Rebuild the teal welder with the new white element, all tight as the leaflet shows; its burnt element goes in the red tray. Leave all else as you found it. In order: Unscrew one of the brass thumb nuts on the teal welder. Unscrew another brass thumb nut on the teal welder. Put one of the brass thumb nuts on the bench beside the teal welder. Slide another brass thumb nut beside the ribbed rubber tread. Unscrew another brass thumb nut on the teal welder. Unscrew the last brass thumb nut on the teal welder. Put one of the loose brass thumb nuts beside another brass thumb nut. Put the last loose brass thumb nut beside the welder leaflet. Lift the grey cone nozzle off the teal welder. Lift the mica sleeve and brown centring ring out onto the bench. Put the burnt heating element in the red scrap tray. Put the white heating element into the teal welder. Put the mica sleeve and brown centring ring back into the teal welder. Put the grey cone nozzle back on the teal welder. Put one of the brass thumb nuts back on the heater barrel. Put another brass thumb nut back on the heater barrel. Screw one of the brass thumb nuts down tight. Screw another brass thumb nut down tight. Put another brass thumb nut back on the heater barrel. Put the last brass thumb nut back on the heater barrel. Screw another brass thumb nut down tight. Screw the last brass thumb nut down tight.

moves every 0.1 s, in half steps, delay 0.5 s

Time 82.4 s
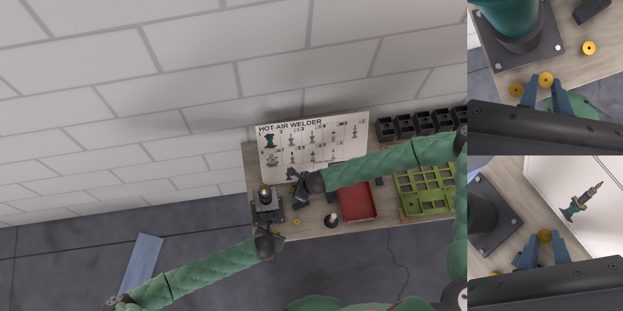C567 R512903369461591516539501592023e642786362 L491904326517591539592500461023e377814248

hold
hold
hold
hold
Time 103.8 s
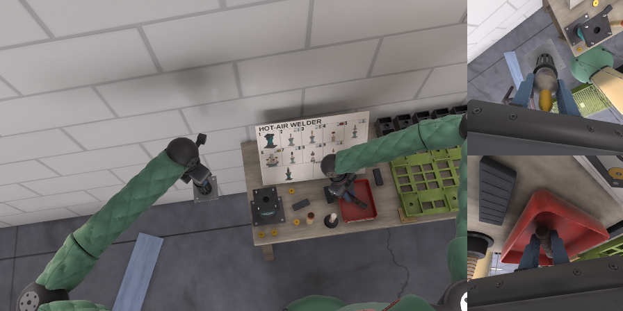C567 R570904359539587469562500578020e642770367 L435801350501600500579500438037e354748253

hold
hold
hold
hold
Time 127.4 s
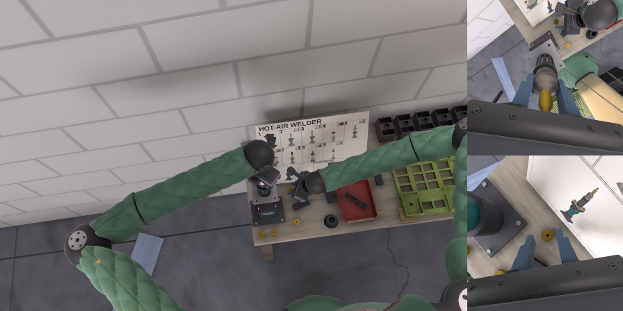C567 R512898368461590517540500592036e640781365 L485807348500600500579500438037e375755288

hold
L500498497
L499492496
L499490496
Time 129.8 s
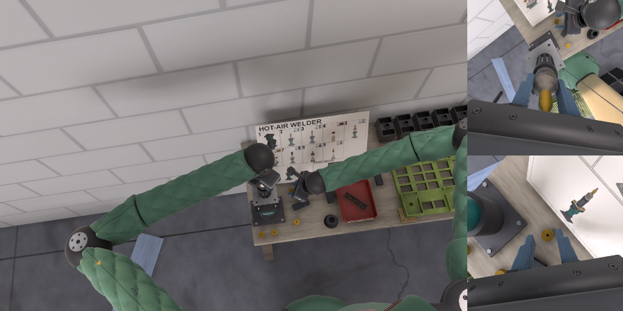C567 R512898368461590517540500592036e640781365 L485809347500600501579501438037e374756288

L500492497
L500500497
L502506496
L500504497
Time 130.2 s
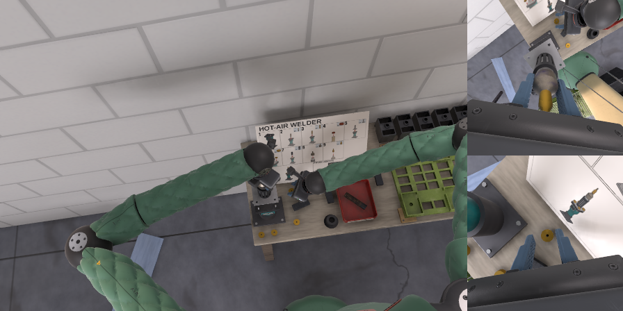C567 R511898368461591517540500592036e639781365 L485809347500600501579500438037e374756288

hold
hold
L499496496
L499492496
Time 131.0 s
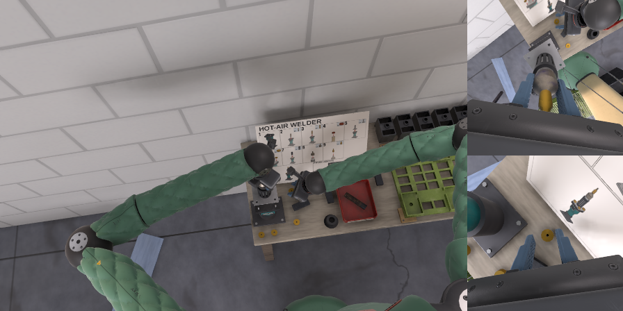C567 R512898368461590517540500592036e640781365 L485809347500600501579501438037e374756288

hold
hold
hold
L500502497
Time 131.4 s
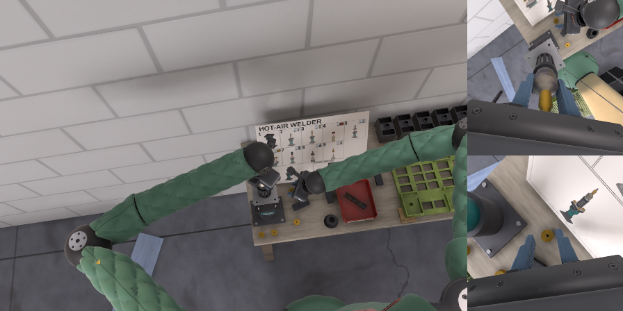C567 R511898368461590517540500592036e640781365 L485808347500600500579500438037e374755288

L501508499
L501510499
L500508497
L500504497
hold
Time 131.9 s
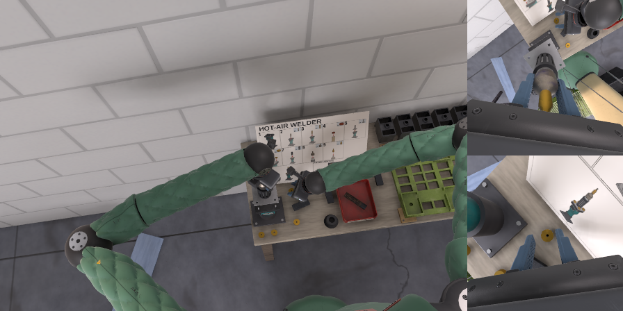C567 R511898368461590517540500592036e640781365 L485810347500600500579500438037e374756288

hold
L500514497
L500536497
L500550497
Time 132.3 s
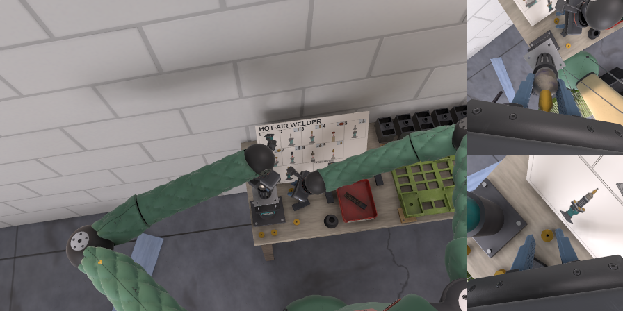C567 R512898368461590517540500592036e640781365 L485812347500600500579500438037e375757288

L500552497
L499544496
L500530497
L502522496
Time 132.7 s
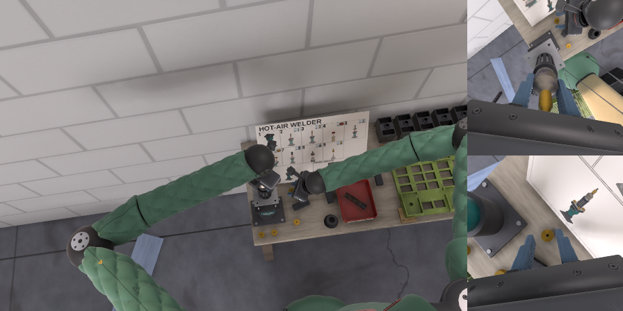C567 R512898368461590517540500592036e640781365 L485814347500600501579500438037e375758288

L502516496e503504503
Le504500504
L499496499
hold
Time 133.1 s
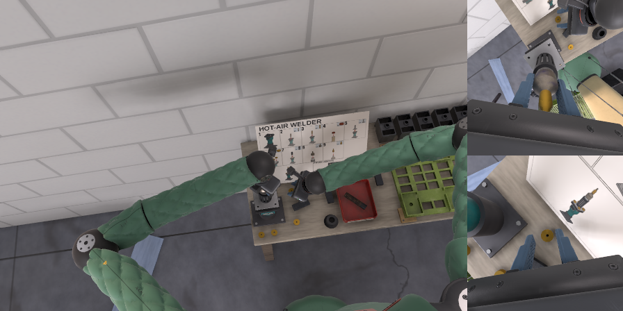C567 R511898368461590517540500592036e640781365 L485825347500600500578500438037e375765287

hold
L500502497
L500508497
L500510497
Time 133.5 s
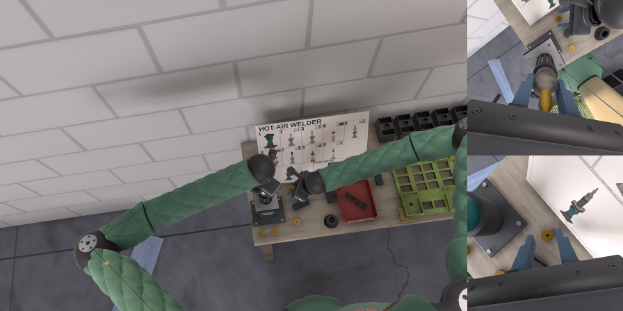C567 R512898368461590517540500592036e640781365 L485830347500600501579500438037e376766287

L500508497
hold
L500500497500500500521
hold
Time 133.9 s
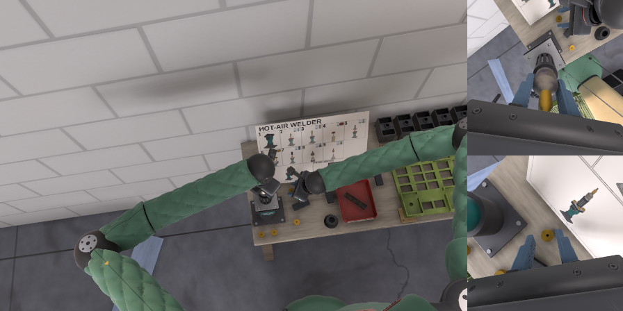C567 R512898368461590517540500592036e640781365 L485830347500600500579500438037e376766286

hold
hold
hold
hold
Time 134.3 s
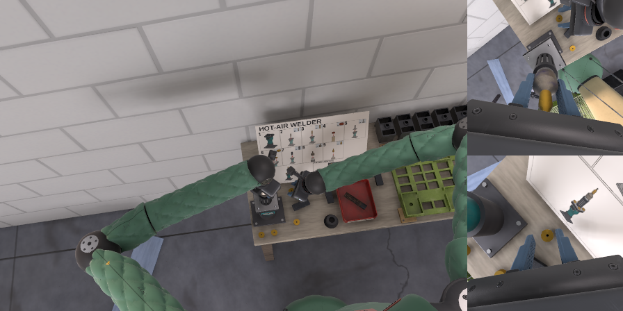C567 R512898368461590517540500592036e640781365 L485832347500600500579500438037e376767286

L502476496
L500454494
L496446493
L491458487500500500496
L480502464
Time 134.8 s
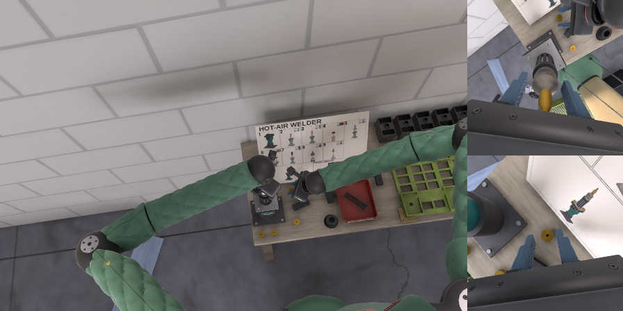C567 R511898368461590517540500592036e640781365 L485833347500600500579500438058e376768286

L465544442501500499496
L463572434504496496500e463534431
L467582435509494495495e462538424
L477586440513490491500e470546421
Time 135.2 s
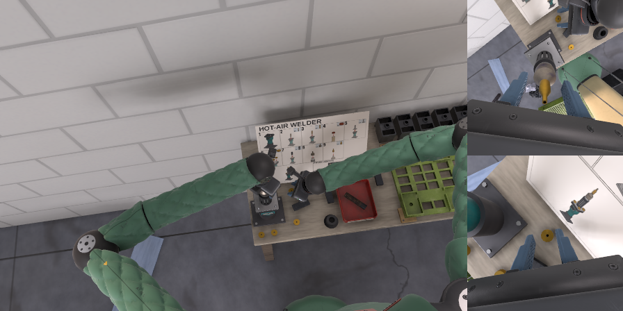C567 R511898368461590517540500592036e640781365 L485825347500600501579500438058e375764286

L484592444516488488496
L496594452517488489500
L507600458520486489496
L522600474520486489500e506568454
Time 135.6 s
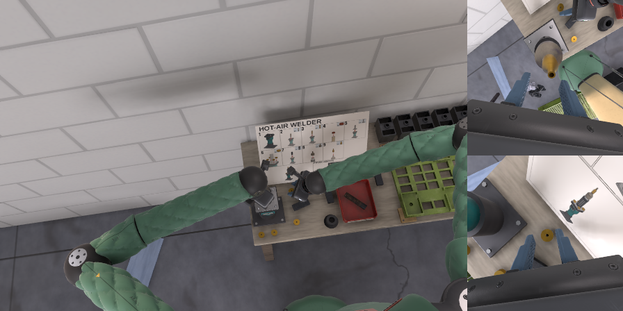C567 R512898368461590517540500592036e640781365 L479833337502600502579500439050e368767276

L532600484520486489500e517570468
L543596499520488489500e528574483
L551596507519488491500e536580494
L552598512517490492500e545582502
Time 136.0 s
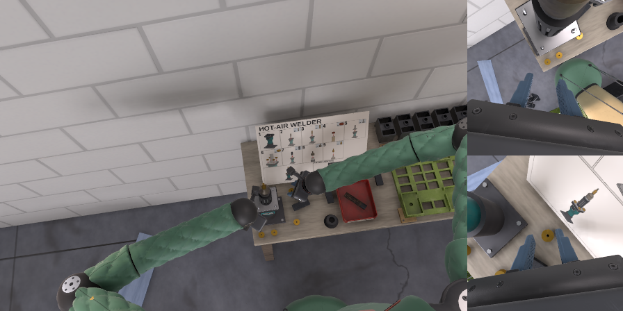C567 R511898368461591517540500592036e640781365 L475853326508599513584500445041e363778258

L545594516513492493500e547576503
L531576512510494496500e537556504
L517558506
L506532503
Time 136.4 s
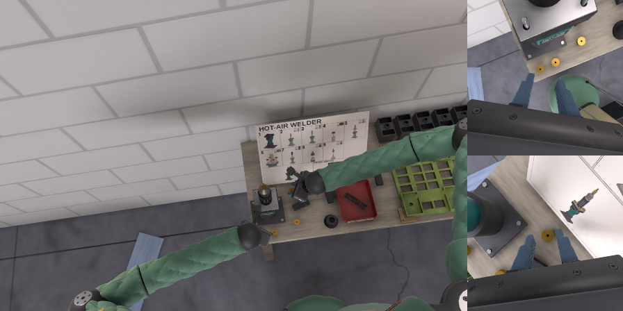C567 R511898368461591517540500592036e639781365 L481874322514595528589500454037e365793250

hold
hold
hold
hold
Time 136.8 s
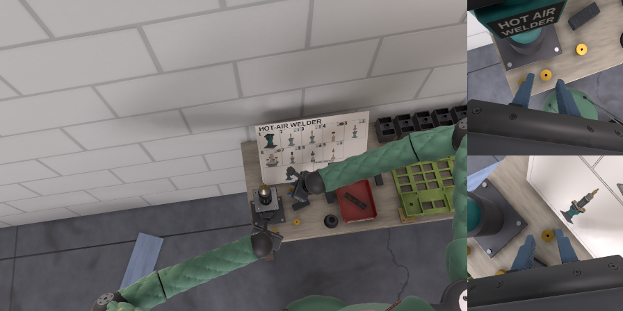C567 R511898368461591517540500592036e639781365 L490894325517591538591500460037e374809249

L501498499
L503498500
hold
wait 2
R504508499 L501508499
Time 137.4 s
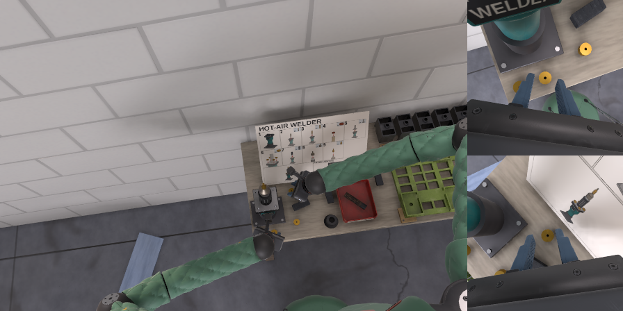C567 R511898368461591517540500592036e639781365 L491898325516591539592500460037e375811249

R506520500 L501520499
R504526499 L501524499
R501522499 L501522499
R501518499 L501520499
R501516499 L501516499
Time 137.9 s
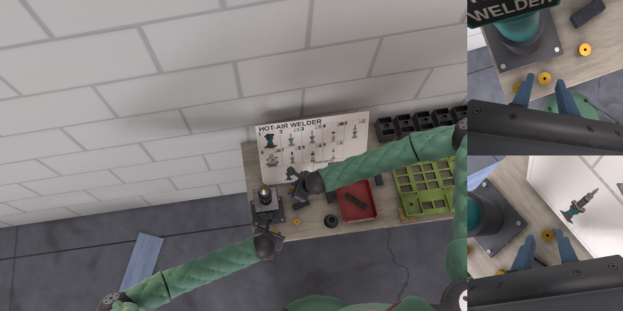C567 R511898368461590517540500592036e639781365 L491898326516591539592500460037e376811249

R500508497 L500508497
L500502497
hold
R501498499499500499477 L501498499499500499476
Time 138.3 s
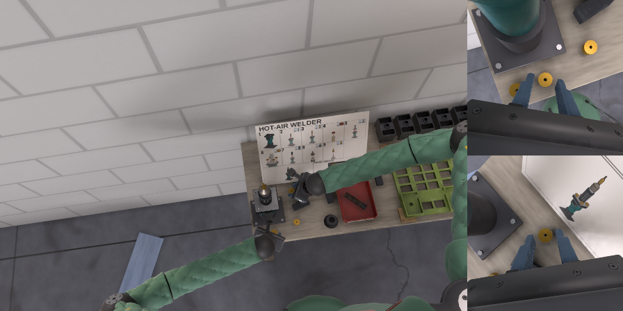C567 R512904369461591517540500592036e639784364 L491904326516591539592500460037e377814249

hold
hold
R502498496
hold
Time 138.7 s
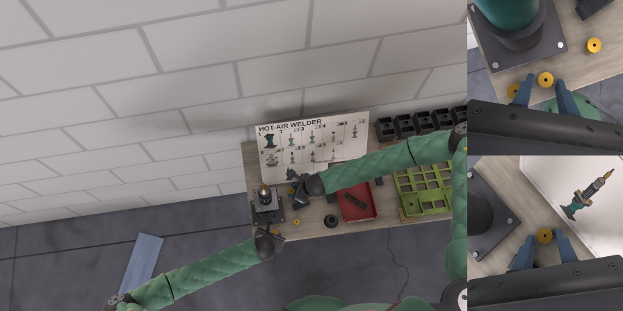C567 R512906369461591517540500592036e638785363 L491906326516591539592500460037e378815248

hold
hold
hold
hold
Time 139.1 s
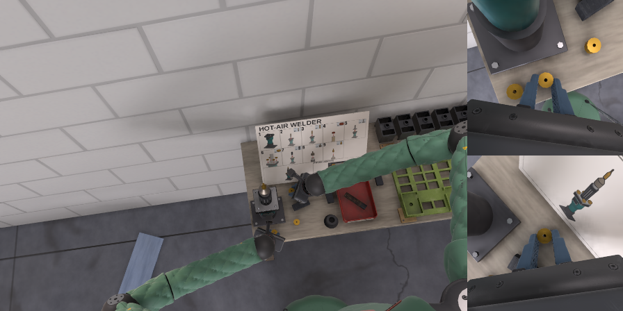C567 R512906369462591516540500592024e638785364 L491906326517591538592500460023e378815249

hold
R501498499
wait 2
R501478499 L500484497
R501456499501496499500e498468513 L500468497e493484510
R504430499500480500500e496432525 L499450496501498501500e488476511
R504414499500464500500 L497438494
R503404500500450500500e498398530 L495426491500496500500
R502408496500442500500e486392529 L495420491499494499500
R500414497500440500500e466384531 L493418493500494500500
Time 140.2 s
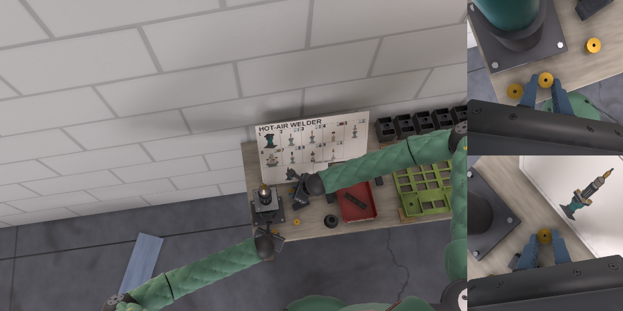C567 R512905369462591516540500592023e639784364 L491905326517591538592500460023e377814248

R497420497500440500500e456384530 L492420494500494500500
R495428494499442499500e462408521 L492422497500492500500
R493430493499442499500e487464507 L490424498500492500500
R492428491500438500500e509500497 L489418502500492500500
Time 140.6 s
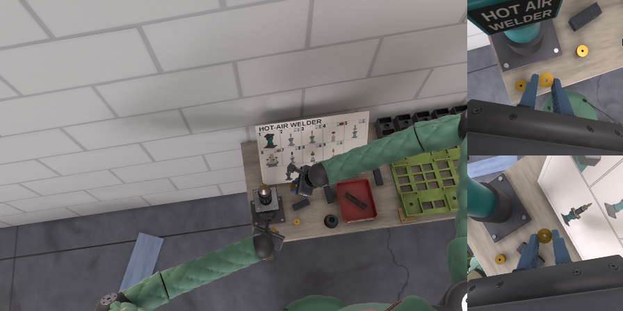C567 R513888369459591508517500599023e640767369 L490893325516591539592500462023e374809249

R493430487499438501500e504504499 L490418504500492500500
R486428485499438501500e479494506 L488418511500492500500
R478428485500438500500 L482420519500492500500
R465434480500438500500 L476430530500492500500
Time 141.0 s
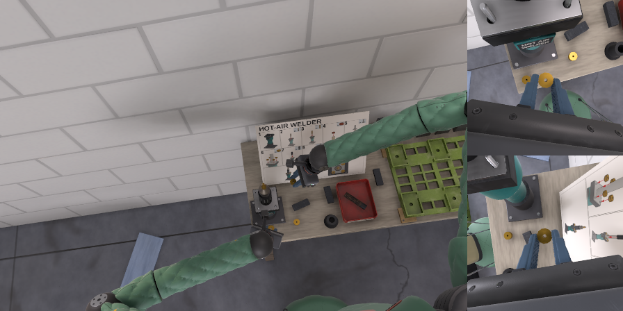C567 R513872368459591490475499597023e636745373 L489876324514591539594500466023e370803249

R450442473500436500500e423494520 L470440544500494500500
R440470465500442500500 L473470550500496500500
R432500462500450500500 L476502547e502486517
R447524470500464500500 L487520534
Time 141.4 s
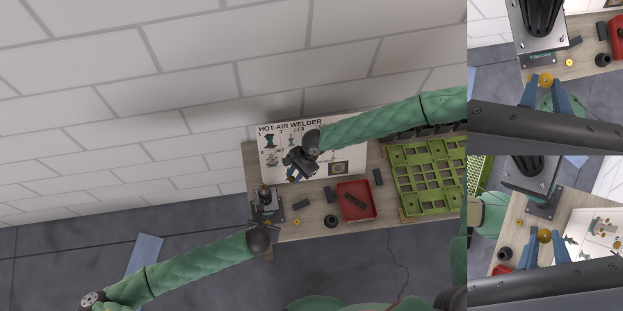C567 R511857366468591473434500575023e637742373 L486859326512591540596500472023e367796250

R475530482 L497524514501500501500
R499524493500496500500 L504518499
hold
R504498499
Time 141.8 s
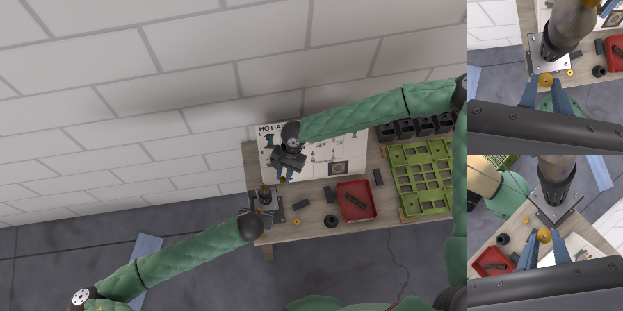C567 R501846361483591461408500539023e623740377 L480847334510591540597499477023e365790253

hold
hold
hold
R501504499 L501504501
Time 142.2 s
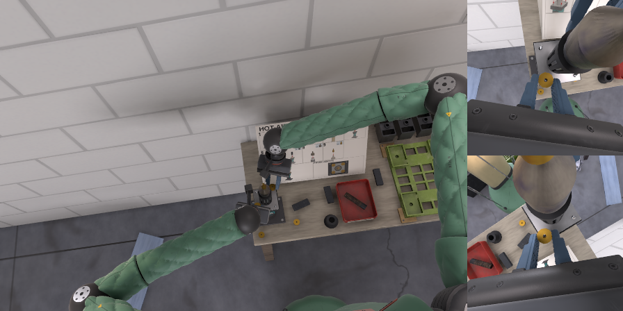C567 R493852357490591459403500523023e612745379 L478852339510591541597500477023e365790254

R501510499 L503512500
R501514499 L504516499
R501512499 L504514499
R503508497
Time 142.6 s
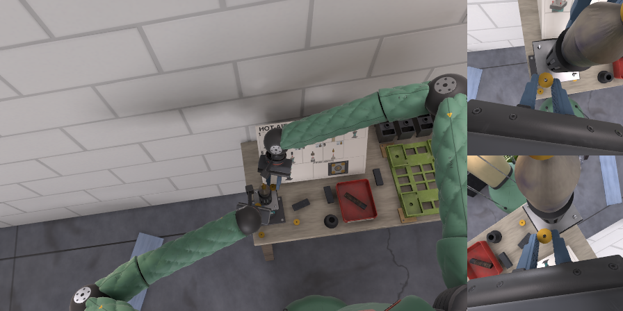C567 R493852357490591459403500523023e612745379 L479852339510591541597500477023e365790254

hold
hold
R503502497 L503502497
R504496499e490500501 L503496497
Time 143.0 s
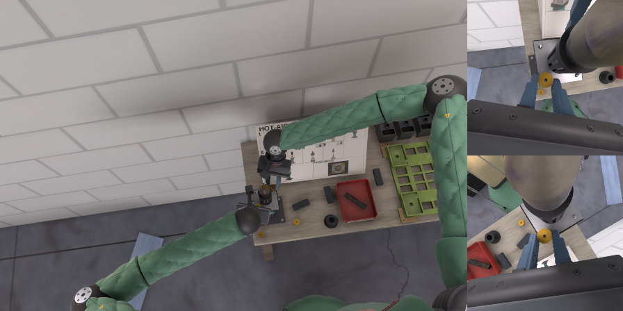C567 R493854358490590459403500523023e611747379 L478855339510591541597500477023e366792253

hold
R506496497 L504496496
R504502496 L506502495
R504508496 L507508496
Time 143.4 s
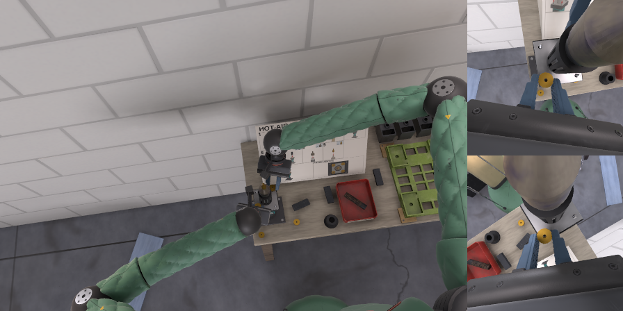C567 R493854358490590458403500523023e611747379 L478855339510590542597500477023e366792253

hold
R501500499 L501500499
L501498499
hold
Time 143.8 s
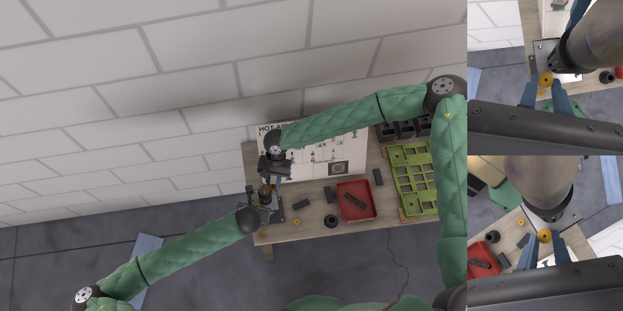C567 R493854358490591459403500523023e611746379 L478855339510591541597500477023e366792253

hold
hold
R504498499
L506498497
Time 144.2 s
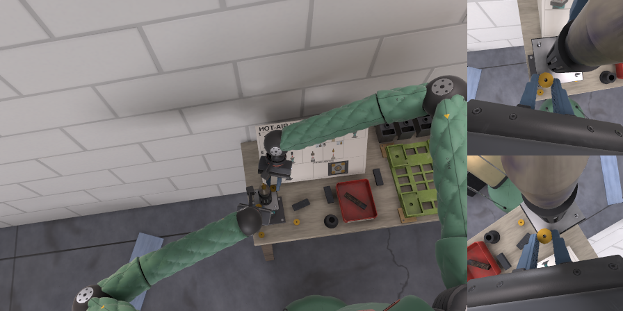C567 R494856357490591459403500523023e611747379 L479856339510591541597500477023e366793253

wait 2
R501502499 L501504499
R500508500501502499500 L500508500500502500500
R500506500500516500500 L500506500500516500500
R501500501501530501500e513504499 L500500500500530500500e487472501
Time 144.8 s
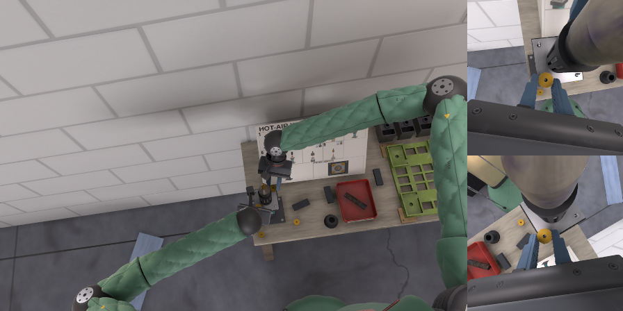C567 R494856357490591459403500523023e611747379 L479856339510591541597500477023e366793253

R501500501501538501500 L500500500500538500500
R501500501500540500500 L500500500500538500500
R501500501500540500500e520498498 L500500500501540501500
R501500501500536500510 L500500500501536501510
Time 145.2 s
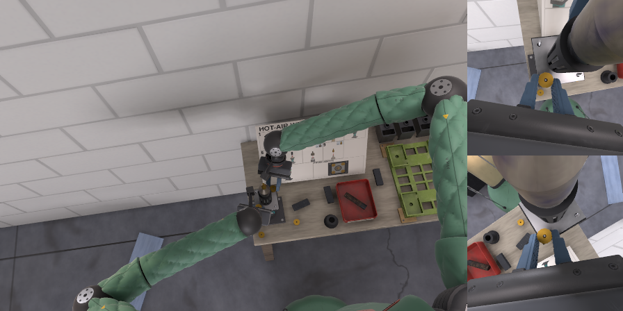C567 R493857357490591459403501525023e611747379 L479857339511591541597500475023e366793253

R501500501501524499505 L500500500501522501505
hold
hold
hold
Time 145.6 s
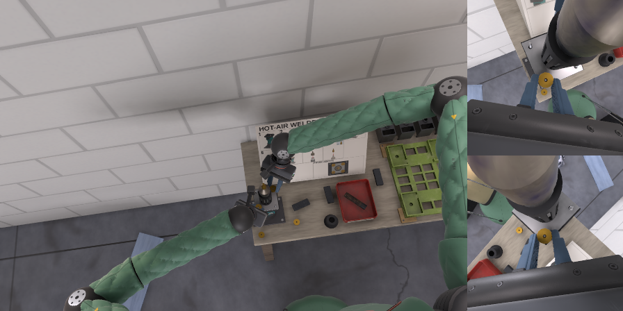C567 R494857357479591463414500550023e616747378 L479857339522590537586499449023e363787252

R503496497501500501500
R502496496 L504496499
R492498491 L515498505
R484498485 L522498512
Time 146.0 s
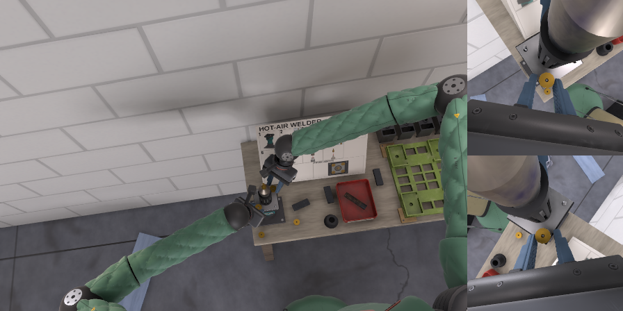C567 R493857358475591467421501562029e618745378 L478858339527590533579500438028e362784252

R493498484 L511498515
R508498488e497506500 L495498510
R522498506e511504498 L481498491500502500500e489484491
R527498524e521506497 L474498472
